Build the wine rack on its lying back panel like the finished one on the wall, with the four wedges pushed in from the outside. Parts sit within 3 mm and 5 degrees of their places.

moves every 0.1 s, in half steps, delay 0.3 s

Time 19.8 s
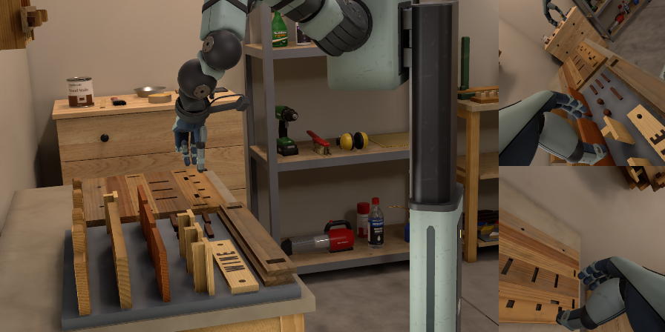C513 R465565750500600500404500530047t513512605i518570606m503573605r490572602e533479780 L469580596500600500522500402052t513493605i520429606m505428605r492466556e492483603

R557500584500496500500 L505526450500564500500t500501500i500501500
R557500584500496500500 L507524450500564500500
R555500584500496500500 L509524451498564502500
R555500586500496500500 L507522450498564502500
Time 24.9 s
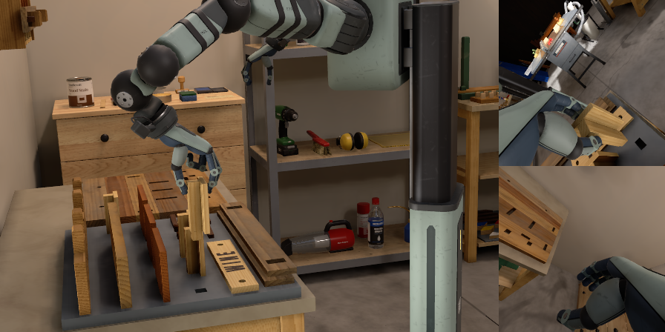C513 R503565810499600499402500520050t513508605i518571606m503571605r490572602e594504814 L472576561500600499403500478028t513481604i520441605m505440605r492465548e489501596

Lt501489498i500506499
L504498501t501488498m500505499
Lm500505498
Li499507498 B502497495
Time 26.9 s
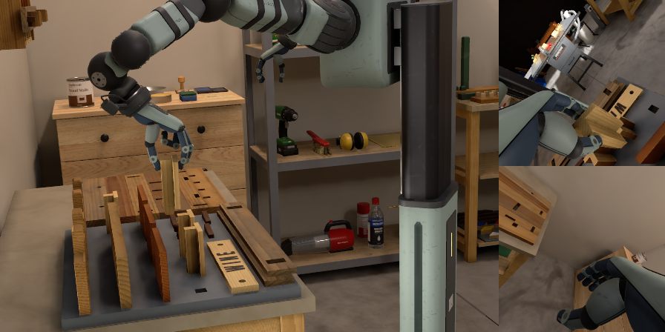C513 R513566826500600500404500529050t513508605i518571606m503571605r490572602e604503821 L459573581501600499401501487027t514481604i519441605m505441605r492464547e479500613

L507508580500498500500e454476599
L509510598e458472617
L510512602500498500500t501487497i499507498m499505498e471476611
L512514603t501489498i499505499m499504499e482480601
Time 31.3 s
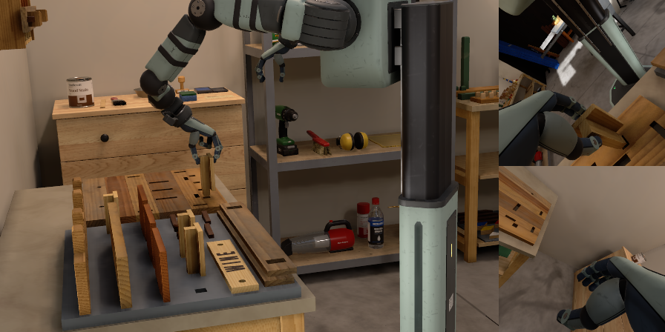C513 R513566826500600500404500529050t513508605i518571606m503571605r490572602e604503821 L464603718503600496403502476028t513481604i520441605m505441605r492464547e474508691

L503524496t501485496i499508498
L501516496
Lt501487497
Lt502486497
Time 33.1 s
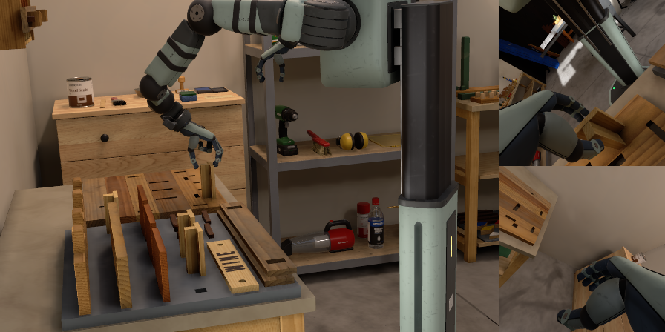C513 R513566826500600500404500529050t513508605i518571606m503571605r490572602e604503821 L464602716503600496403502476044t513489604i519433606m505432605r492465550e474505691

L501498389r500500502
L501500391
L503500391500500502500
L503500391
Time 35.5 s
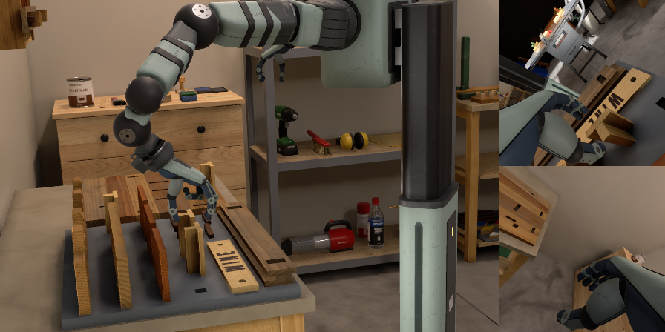C513 R513565826500600500404500529050t513508605i518571606m503571605r490572602e604503821 L467600584501600500402501478048t513491604i520431606m505430605r492466555e473514620

hold
hold
L504500501
L504500503
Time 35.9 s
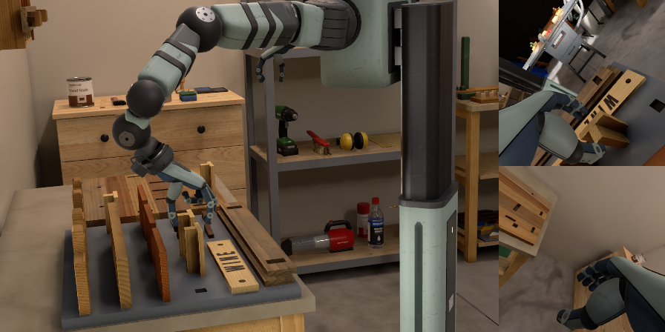C513 R513566826500600500404500529050t513508605i518571606m503571605r490572602e604503821 L466600583501600499402500478048t513491604i520431606m505430605r492466555e474515618

L504498503
hold
hold
hold
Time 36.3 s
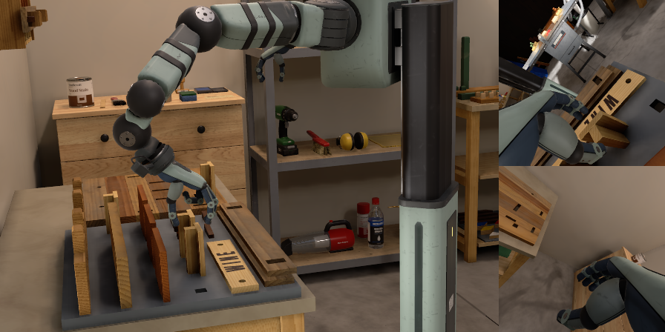C513 R513565826500600500404500529050t513508605i518571606m503571605r490572602e604503821 L467601583500600499402500478048t513491604i520431606m505430605r492466555e474515619

L502514502t500499500m500501500
L502530502t500493500i499503500m500503500
L502534500500498500500t500498500i500501500m500501500
L502530500t500496500i500504500m500504500
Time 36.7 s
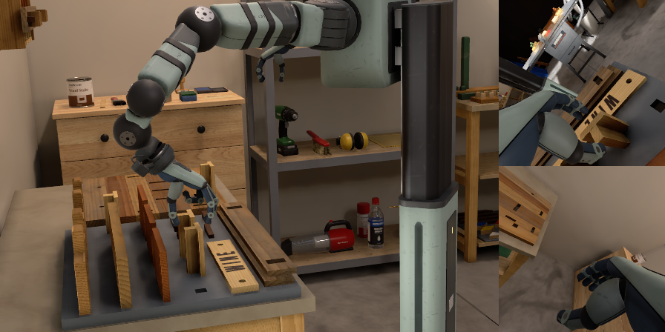C513 R513565826500600500404500529050t513508605i518571606m503571605r490572602e604503821 L467602583500600500402500478048t513491604i520431606m505430605r492466555e474515619

L502518500t500496500i500505500m500505500
Li500505500m500505500
Lt500496500i500506500m500505500
Lt500496500i500505500m500505500
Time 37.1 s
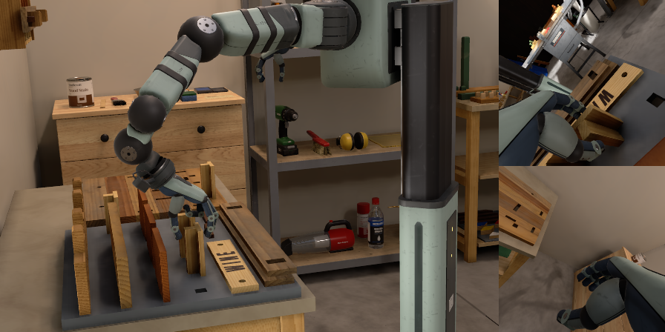C513 R513565826500600500404500529050t513508605i518571606m503571605r490572602e604503821 L466608583501600500403501477039t513486604i520435606m505435605r492466555e475520617

Lt500496500
Lt500494499i500504499m500503499
Lt501482495i499510497m500508497r500500498
L504496501t502474491i498513496m499512495
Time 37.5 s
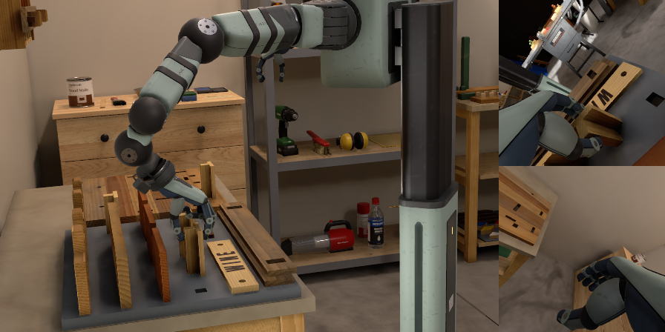C513 R513565826500600500404500529050t513508605i518571606m503571605r490572602e604503821 L466608583501600500403500477030t513483605i520440606m505440606r492466555e475520617

L504486501t502478493i498511497m499510496r500500497
L502476500t502480494i499512497m499511497
L502470500t502482495m500510497r500500498
L502468500t502483496i499511498m500509498r500500498
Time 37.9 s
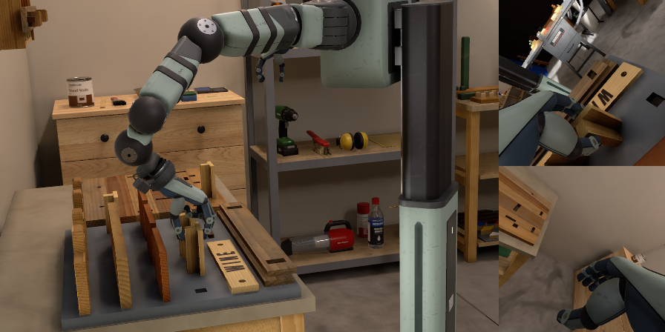C513 R513565826500600500404500529050t513508605i518571606m503571605r490572602e604503821 L467608583501600500403500478027t513480604i520441605m505441605r492466554e474520617

L502462500t501485496i499509498m500507498r500500498
L504460501t501488497i499507498m500506498r500500498
L504474501t501490498i500506499m500504499r500500498
Lt501492499i500505499r500499498
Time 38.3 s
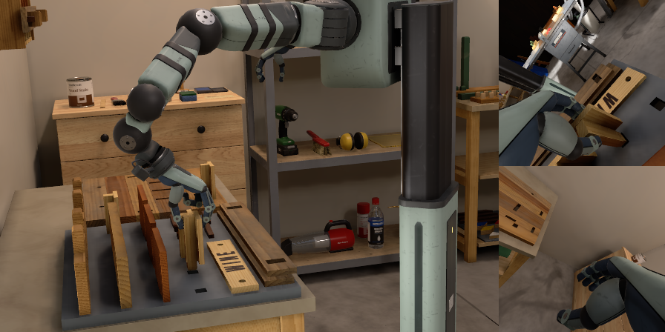C513 R513565826500600500404500529050t513508605i518571606m503571605r490572602e604503821 L466601583500600499403500477027t513481604i520442605m505441605r492466551e474516618

Lr500499498
Lt501491498i499505499
L502494500m500503499r500499499
L502474500t501492498i499504499
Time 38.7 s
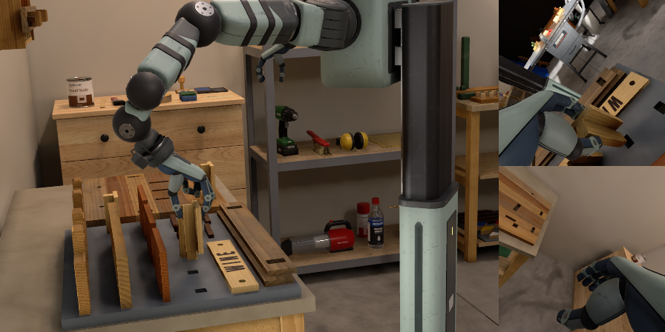C513 R513565826500600500404500529050t513508605i518571606m503571605r490572602e604503821 L467597583500600500403500477028t513482604i520442605m505441605r492465549e473512620

L502448502t501491498i499505499
L502428516t501489498i499506499m500505499
L503420535t501487497i499507498m500506498e494430544
L502436563e489430569
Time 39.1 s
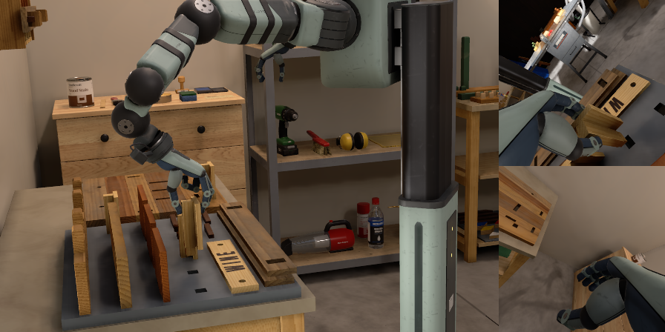C513 R513565826500600500404500529050t513508605i518571606m503571605r490572602e604503821 L466593583500600499403500477028t513482604i520441605m505441605r492464547e473511620

L500460587
L501480601
L501492601
L501496601t501486497
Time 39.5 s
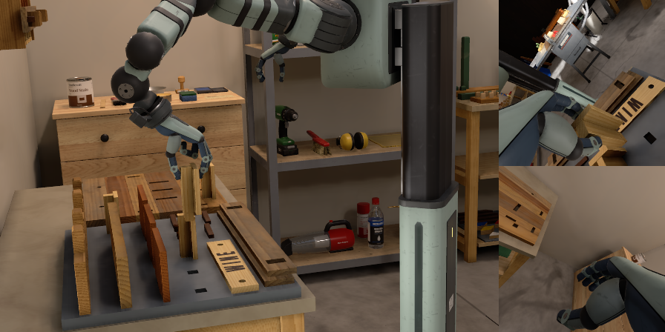C513 R513565826500600500404500529050t513508605i518571606m503571605r490572602e604503821 L466579593500600500403500477028t513482604i520442605m506441605r492464547e472497630

L501498601e506472573
L500498603502500498500e514466560
L501498601e515472554
L501498601
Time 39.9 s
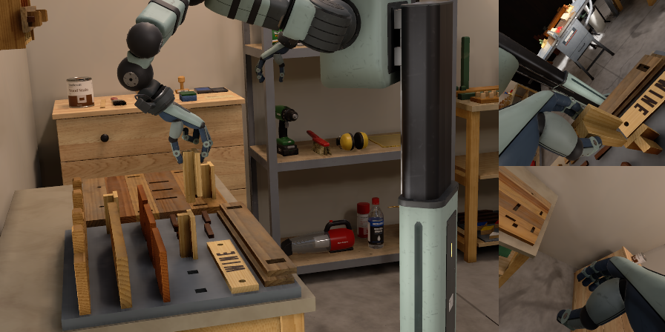C513 R513566826500600500404500529050t513508605i518571606m503571605r490572602e604503821 L465577616500600499403500477027t513481604i520442605m506441605r492464547e469492650

L499500601
L499500601
L499498599502498500500
L501498599
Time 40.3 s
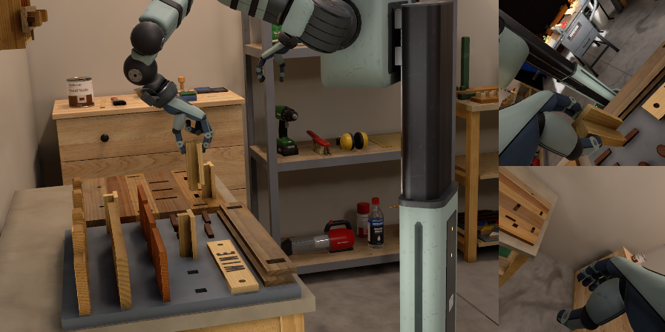C513 R513565826500600500404500529050t513508605i518571606m503571605r490572602e604503821 L464577639500600500403500477027t513481604i520442605m506441605r492464547e472486664

L501498601
L499498601
L499498599
L499498599
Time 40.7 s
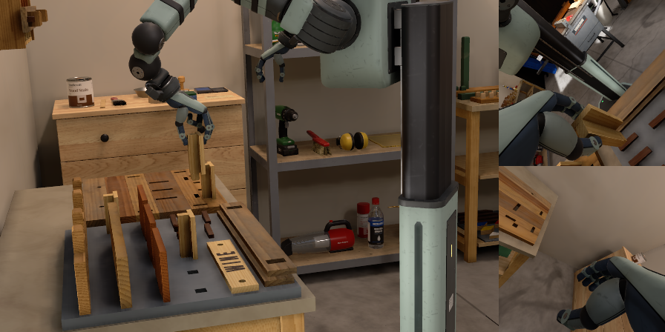C513 R513566826500600500404500529050t513508605i518571606m503571605r490572602e604503821 L464577661500600500403500476027t513481604i520442605m506441605r492464547e476482674

L499498599
L497498598502498502500
L499498599
L499498599
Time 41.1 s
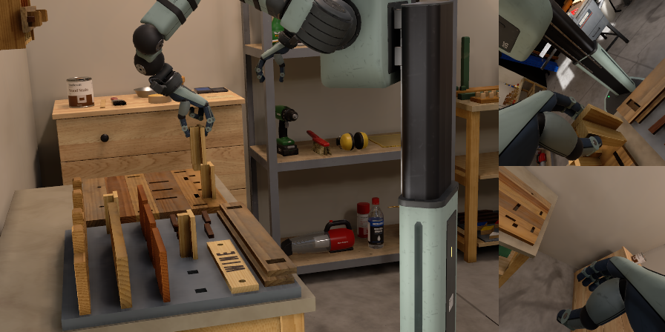C513 R513566826500600500404500529050t513508605i518571606m503571605r490572602e604503821 L463577687500600500403500476027t513481604i520442605m506441605r492464547e479482681

L499500599
L499500599
L497502598
L498512593502498500500
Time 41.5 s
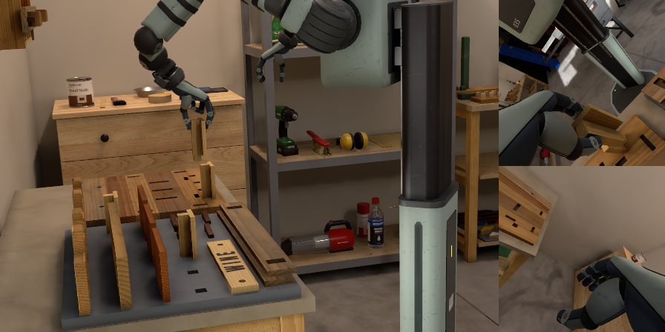C513 R513566826500600500404500529050t513508605i518571606m503571605r490572602e604503821 L462577710499600500403499476027t513481604i520442605m506441605r492464547e479485685

L498524587
L499540568
L500554546
L501566522
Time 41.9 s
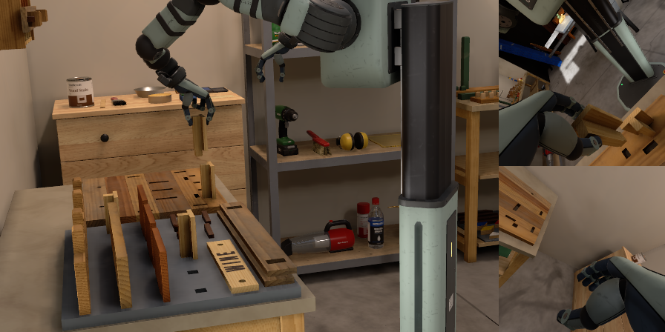C513 R513566826500600500404500529050t513508605i518571606m503571605r490572602e604503821 L461579729499600500403499475027t513481604i520442605m506441605r492464547e477493688

L501570504
L503566496
L503556494
L503532496
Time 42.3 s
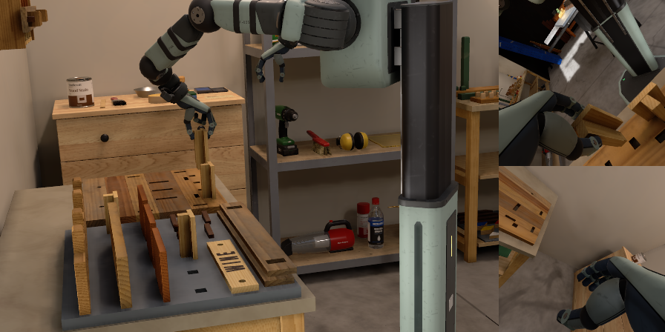C513 R513566826500600500404500529050t513508605i518571606m503571605r490572602e604503821 L460592738499600500403499475027t513481604i520442605m506441605r492464547e475509692

hold
hold
L503498496
hold
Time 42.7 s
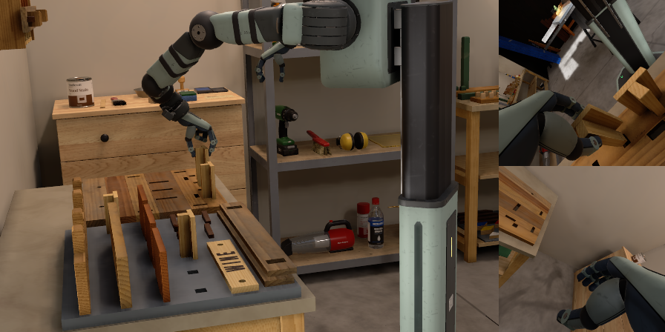C513 R513566826500600500404500529050t513508605i518571606m503571605r490572602e604503821 L460602738499600500403499475027t513481604i520442605m506441605r492464547e474519692

L501506494502502500500
L501514494502504500500
L501518494
L503518496
L502522498502500500500
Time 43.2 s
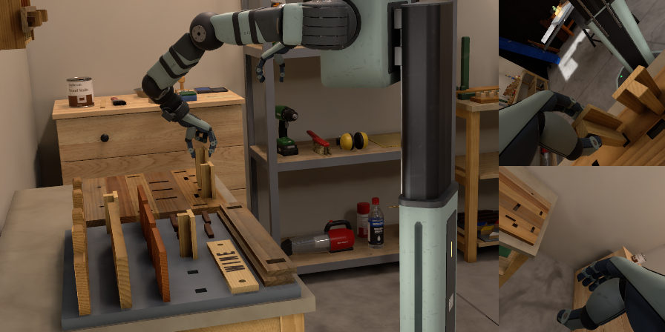C513 R513566826500600500404500529050t513508605i518571606m503571605r490572602e604503821 L460603738499600501403499476027t513481604i520442605m506441605r492464547e474519692

L503526496
L503516496
L503504496
hold
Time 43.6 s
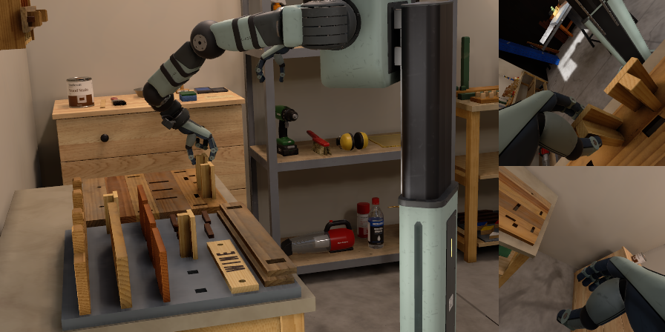C513 R513566826500600500404500529050t513508605i518571606m503571605r490572602e604503821 L460608738499600502403499477027t513481604i520442605m506441605r492464547e475524692

hold
L503500496t500489498i500505500m499505499
L503498496t500496500i500502500m500502500
L503498496t500501500i500500499m500499500
Li500499500
Lt500501500i500499500m500499500
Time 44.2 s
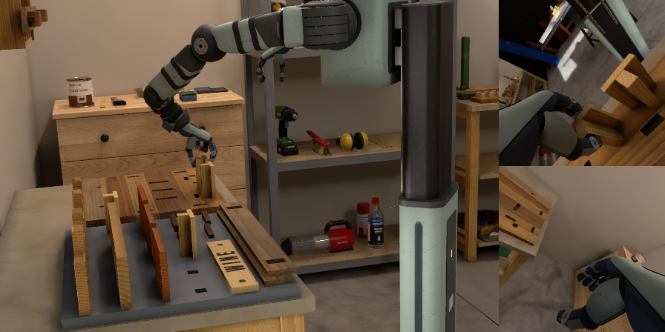C513 R513566826500600500404500529050t513508605i518571606m503571605r490572602e604503821 L460609738499600502403499477028t513482604i520441606m505441605r492464547e475526692

L503494496i500499500m500499500
L503472496t500503500i500497500m500497500
L503450490t500506500i500493500m500493500r500501502
L504448458t500507500i500492500m500492500r500501504
L504456422r500501504
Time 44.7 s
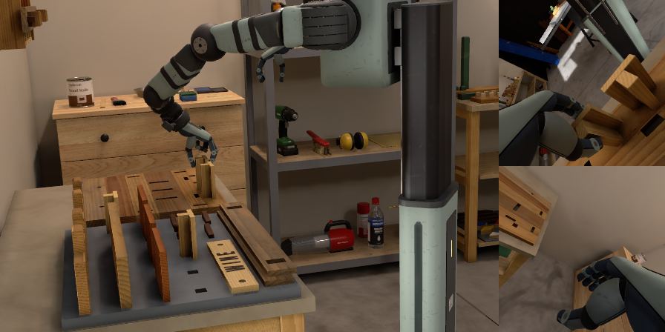C513 R513566826500600500404500529050t513508605i518571606m503571605r490572602e604503821 L460609738499600502403499477032t513484604i520440605m505440605r492464547e475525692

L503472402i500496500r500501505
L502488393498502498500r500501504
L501496391i500499500m500499500r500501503
L500500393r500500502
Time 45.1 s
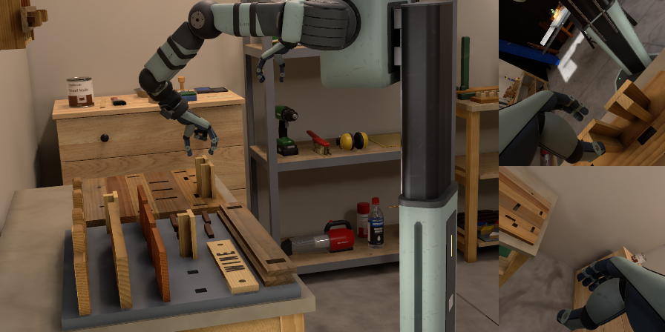C513 R513566826500600500404500529050t513508605i518571606m503571605r490572602e604503821 L460598727498600502403499477046t512490605i520432605m505431605r492465551e474506691

L500500393
L502500393
L502500393
L500500393
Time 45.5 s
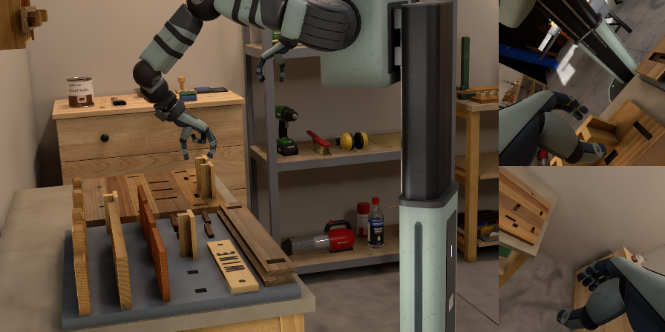C513 R513566826500600500404500529050t513508605i518571606m503571605r490572602e604503821 L460597703499600501403500477048t512491605i520430605m506430605r492466555e474500687

L500500393498500500500
L500502393
L501502391
L500500393
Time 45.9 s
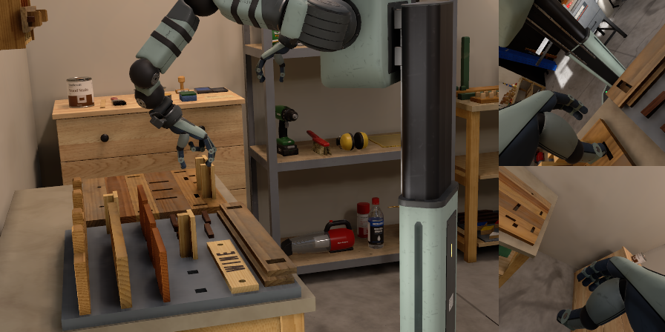C513 R513566826500600500404500529050t513508605i518571606m503571605r490572602e604503821 L461597683500600502403500477048t512491605i520430605m506430605r492466555e472499683

L502500393
L500500393498502500500
L500500393
L500500395
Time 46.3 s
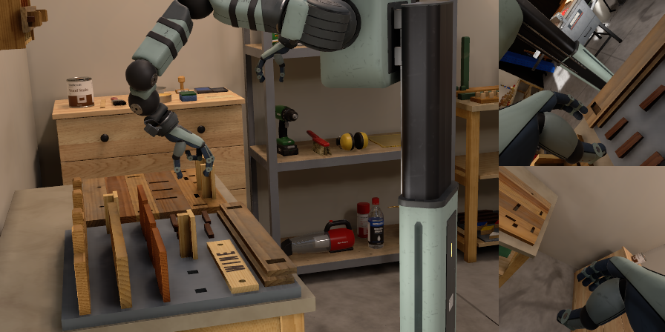C513 R513566826500600500404500529050t513508605i518571606m503571605r490572602e604503821 L461597657500600501403500477048t512491605i520430605m506430605r492466555e468501672

L500500395
L500500393
L500502395
L501504401
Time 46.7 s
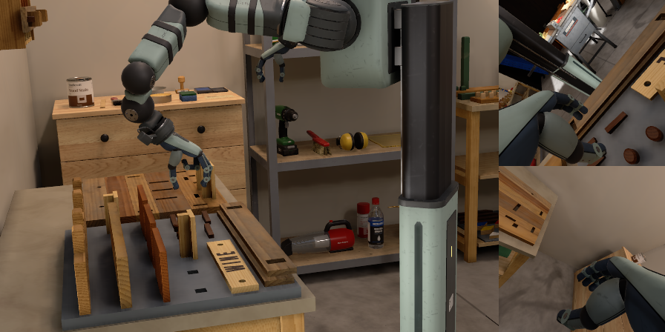C513 R513565826500600500404500529050t513508605i518571606m503571605r490572602e604503821 L461597634501600500402501478048t512491605i520430605m506430605r492466555e465505658

L503510420
L502514444498500502500
L500510472
hold
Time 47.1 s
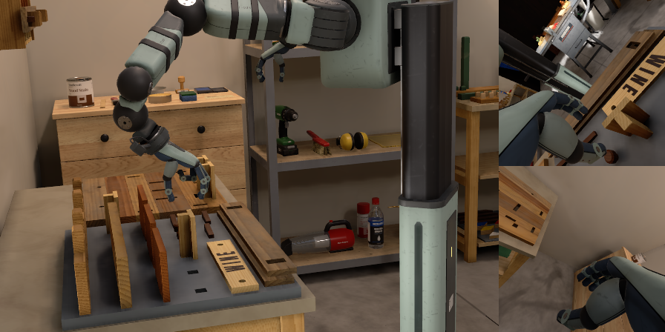C513 R513565826500600500404500529050t513508605i518571606m503571605r490572602e604503821 L461598614501600500402501478048t512491605i520430605m506430605r492466555e465508645

L502498502
hold
L504500501t500498500i500502500m500502500
L502514500t500495500
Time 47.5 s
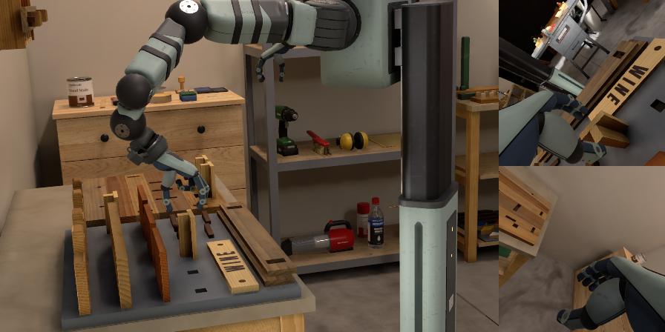C513 R513565826500600500404500529050t513508605i518571606m503571605r490572602e604503821 L461600606501600499402500478048t512491605i520430605m506430605r492466555e466511638

L502528500t500499500i500501500
L502534500t500496500i500504500m500504500
L502532500t500496500i500505500m500505500
L502520500i500505500m500505500
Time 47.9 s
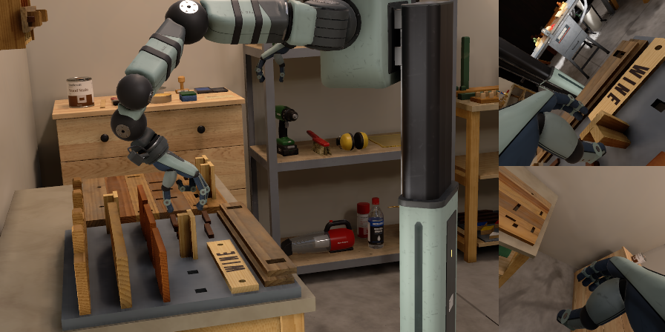C513 R513565826500600500404500529050t513508605i518571606m503571605r490572602e604503821 L461602606500600499402500478044t513489605i520432605m505432605r492466555e466513638

Lt500496500i500505500m500505500
Lt500496500i500505500m500505500
Lt500496500i500504500m500504500
Lt500498500i500501500m500501500
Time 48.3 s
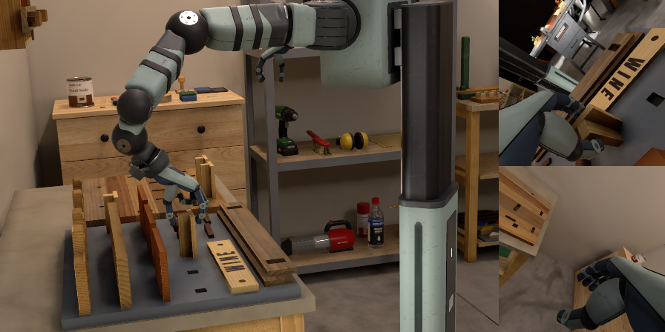C513 R513565826500600500404500529050t513508605i518571606m503571605r490572602e604503821 L461608606501600499402500478036t513485605i520436605m505436605r492466555e466517637

Lt501487497i499506499m500506498r500500499
Lt502477493i499511497m499511496r500500497
L502496500t502477493i499512497
L502486500i499512497m499512496
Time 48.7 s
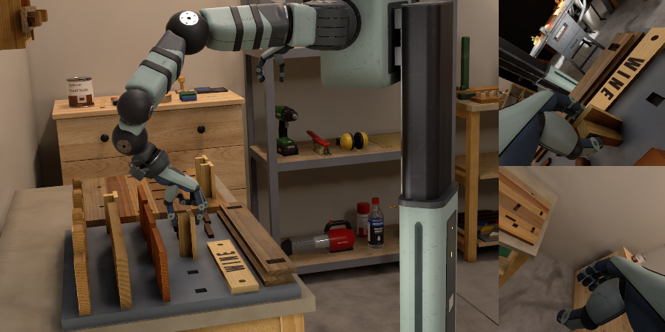C513 R513565826500600500404500529050t513508605i518571606m503571605r490572602e604503821 L461608606500600499402500478030t513483605i520440605m505440606r492466555e466517637

L502472500t501482495i499511497m500511496r500500498
L504462501t501484496i499509498m500509497r500500498
L504456501t501486497i499508499m500508498r500500498
L502438500t500488497i499506498m500506498r500500498
